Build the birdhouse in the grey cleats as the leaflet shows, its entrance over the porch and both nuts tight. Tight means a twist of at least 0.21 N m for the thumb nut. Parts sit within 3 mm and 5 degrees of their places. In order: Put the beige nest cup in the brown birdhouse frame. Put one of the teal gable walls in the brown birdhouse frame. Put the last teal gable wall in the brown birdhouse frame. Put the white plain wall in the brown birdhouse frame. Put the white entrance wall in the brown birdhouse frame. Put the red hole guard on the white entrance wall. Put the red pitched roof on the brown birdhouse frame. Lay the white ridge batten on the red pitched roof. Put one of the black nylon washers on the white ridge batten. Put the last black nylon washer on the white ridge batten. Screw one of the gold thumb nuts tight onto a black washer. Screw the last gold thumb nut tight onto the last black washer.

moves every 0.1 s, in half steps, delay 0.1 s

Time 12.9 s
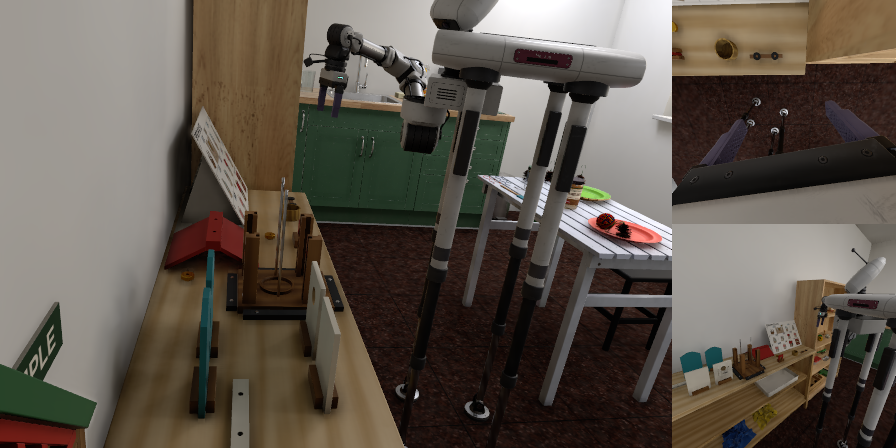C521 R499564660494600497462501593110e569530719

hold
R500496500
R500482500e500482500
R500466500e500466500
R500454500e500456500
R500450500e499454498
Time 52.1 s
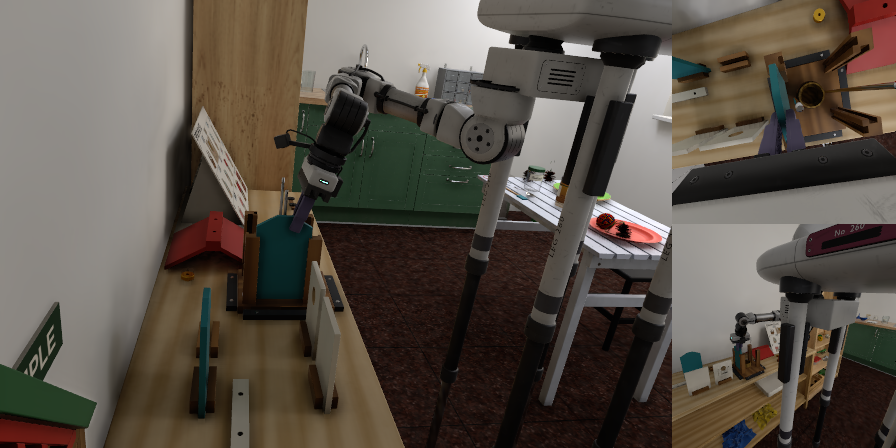C521 R488593478469595495483500599008e514534571

hold
hold
R501504502501500497518
hold
hold
hold
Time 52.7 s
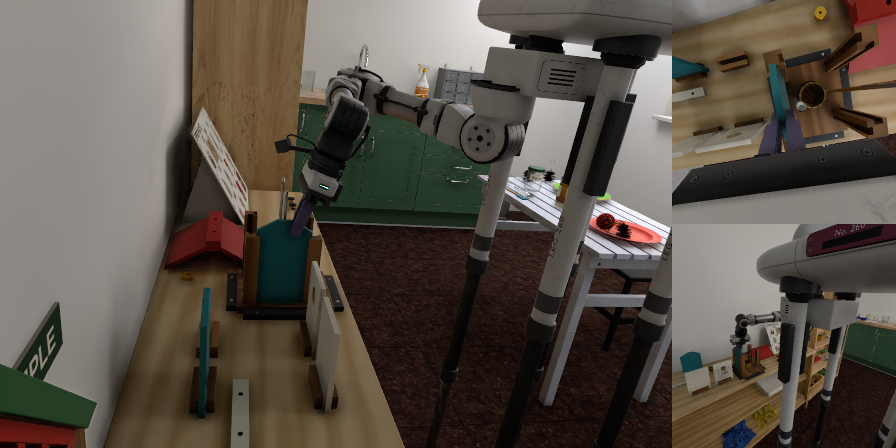C521 R489594478468595495483499599013e513534571

R500500500
hold
hold
R500468500
R500434500
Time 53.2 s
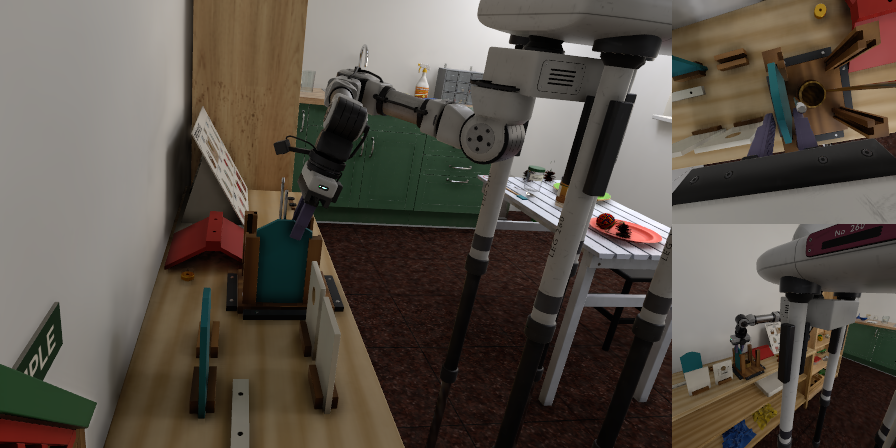C521 R488595478469595495483499599026e513535571

R498408501
R498398501
R498392497500492500500
R496396489501484497500e502464487
R487418470501478497500e487476470
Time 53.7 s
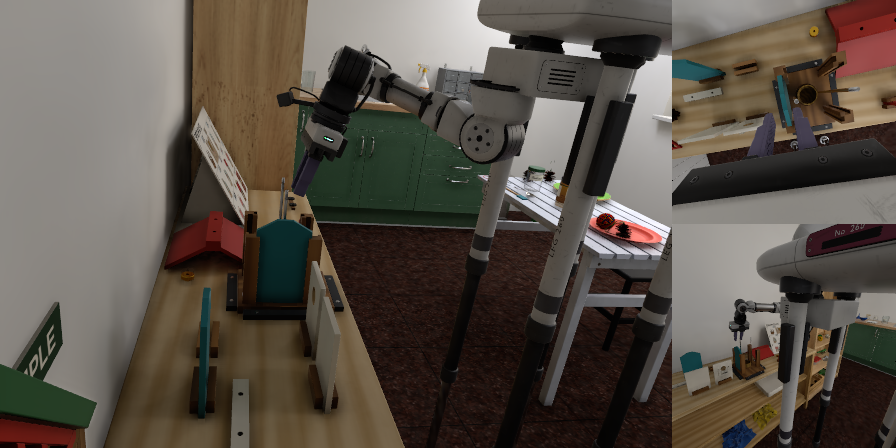C521 R488567477470595494479500598026e516521570

R479446448502470499500e474486455
R467478422502456503500
R458504407502444508500
R455520401506434515500
R456526403511426519500
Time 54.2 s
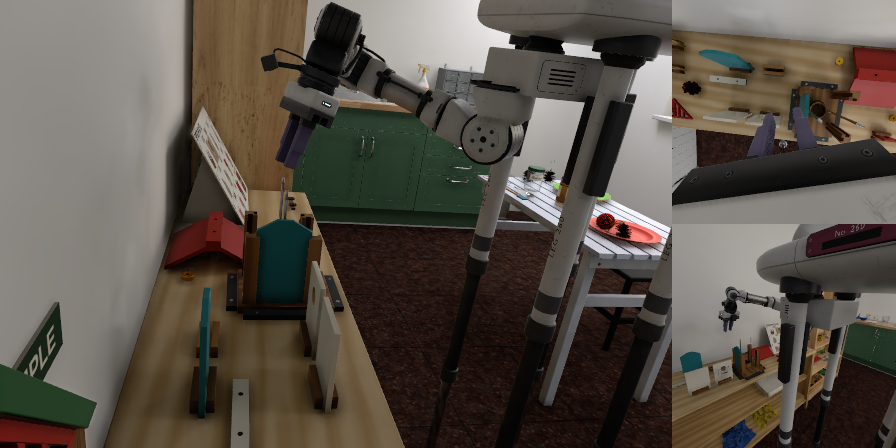C521 R482558461472595486448497585026e508521558

R458526404514422517500
R459528406515422514500
R460532403511422503500
R462536402507426492500
R465544403501436481500
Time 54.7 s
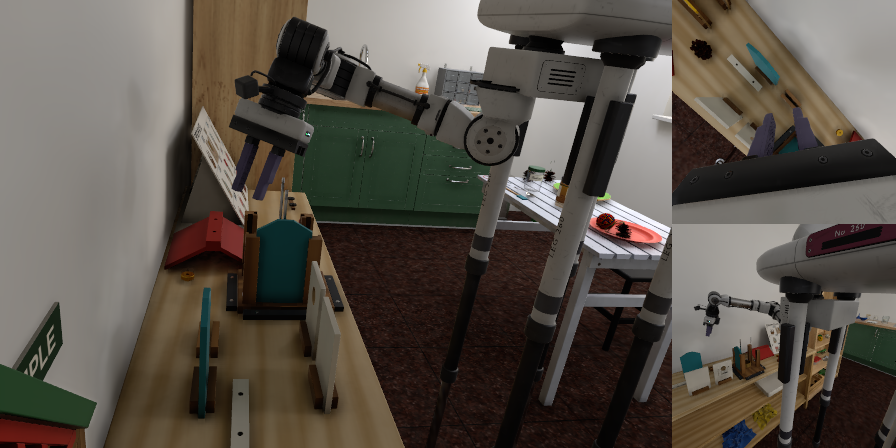C521 R470565435476594478406483529026e499526537

R469550410496446477500
R476554431493460481500
R485554453493474488500
R491546477495486496500
R496534493
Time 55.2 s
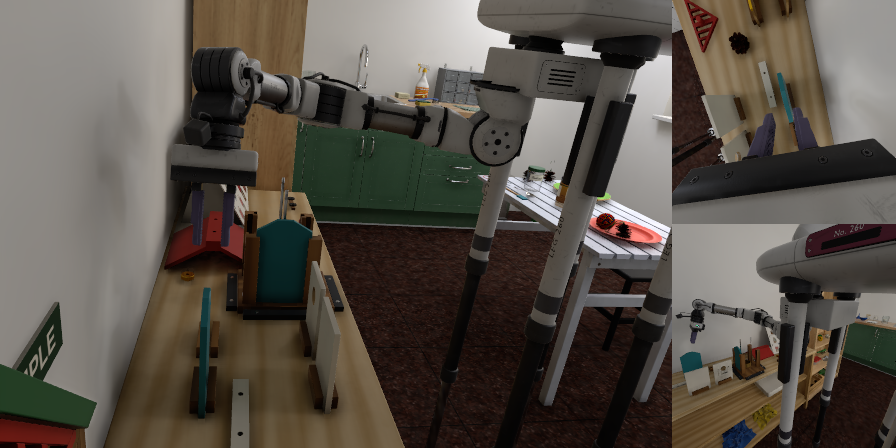C521 R463578414505595470401500485026e495539514

R497518499
R500508500
R500504500
hold
hold
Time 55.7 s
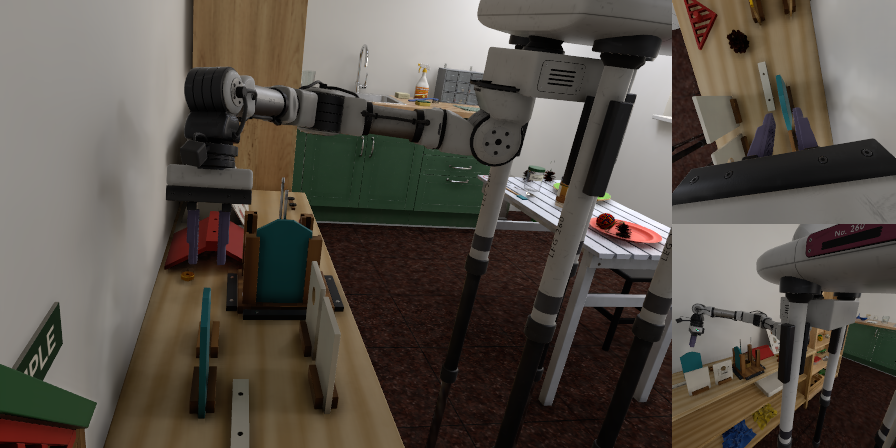C521 R463583413505595470402500483026e495541514

hold
R502516503
R502534503
R499540503
R499536503
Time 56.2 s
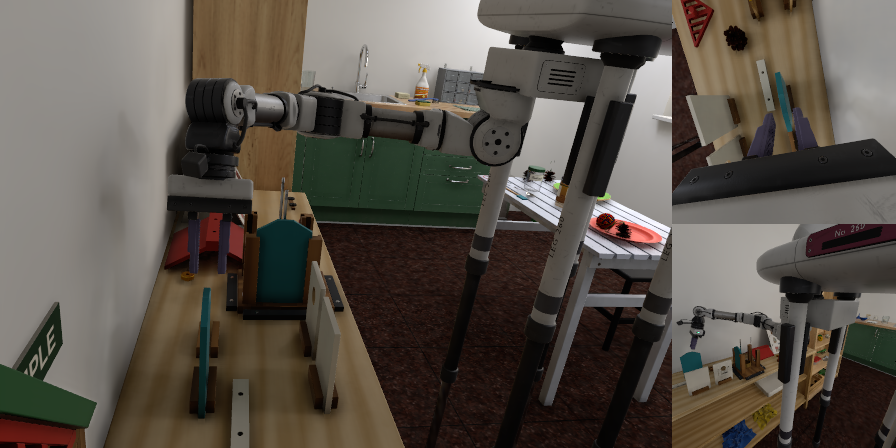C521 R463588414505595470402500483026e495543515

R501532502
R500532500
R499534498
R500532500e501522502
R500518500e501516502
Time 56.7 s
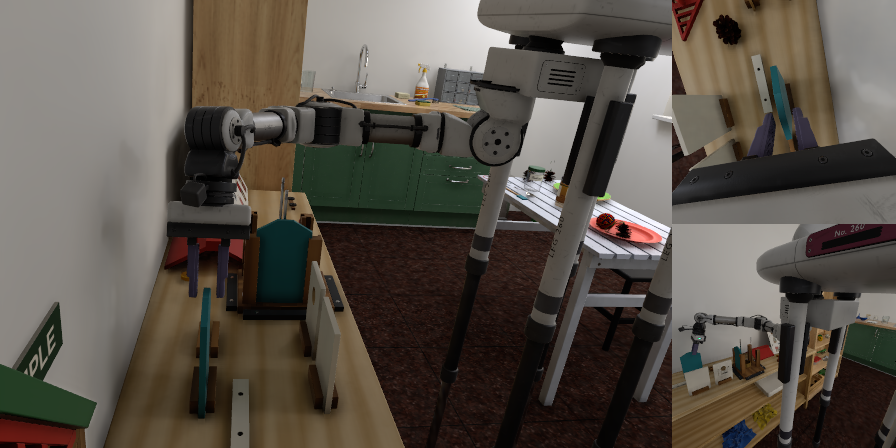C521 R463597414505595470402500483026e495548515

hold
hold
hold
R500500500499500498474
hold
